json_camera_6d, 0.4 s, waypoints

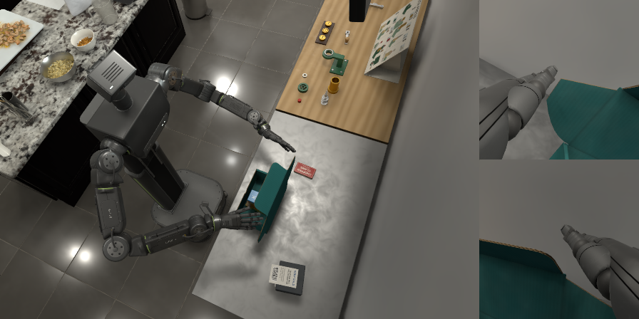R 22 208 1316, 60 -23 77, 80 7 -60, 25, tips 47 87 63, 22 121 82, 4 129 86, -15 122 81, -34 103 72. L 163 -27 1506, -4 98 -19, -99 -1 14, 25, tips 46 -87 63, 22 -121 81, 3 -129 86, -15 -122 82, -33 -100 75. Base. Camera 1549, -9 -43 -90
{"right": {"position": [0.022, 0.208, 1.316], "rotation": [-0.084, -0.972, -0.221, 0.797, 0.068, -0.600], "gripper": 0.025, "thumb": [0.047, 0.087, 0.063], "index": [0.022, 0.121, 0.082], "middle": [0.004, 0.129, 0.086], "ring": [-0.015, 0.122, 0.081], "little": [-0.034, 0.103, 0.072]}, "left": {"position": [0.163, -0.027, 1.506], "rotation": [-0.130, -0.198, -0.972, -0.991, -0.012, 0.135], "gripper": 0.025, "thumb": [0.046, -0.087, 0.063], "index": [0.022, -0.121, 0.081], "middle": [0.003, -0.129, 0.086], "ring": [-0.015, -0.122, 0.082], "little": [-0.033, -0.100, 0.075]}, "base": [0.000, 0.000, 0.000]}

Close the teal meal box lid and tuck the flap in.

{"right": {"position": [0.063, 0.293, 1.317], "rotation": [-0.024, -0.618, -0.786, 0.699, 0.552, -0.455], "gripper": 0.025, "thumb": [0.046, 0.087, 0.062], "index": [0.022, 0.120, 0.082], "middle": [0.004, 0.129, 0.085], "ring": [-0.015, 0.121, 0.082], "little": [-0.034, 0.103, 0.072]}, "left": {"position": [0.253, 0.022, 1.457], "rotation": [-0.010, -0.383, -0.924, -0.999, -0.043, 0.029], "gripper": 0.026, "thumb": [0.046, -0.088, 0.063], "index": [0.023, -0.121, 0.081], "middle": [0.003, -0.129, 0.086], "ring": [-0.015, -0.121, 0.082], "little": [-0.033, -0.102, 0.074]}, "base": [0.000, 0.000, 0.000]}
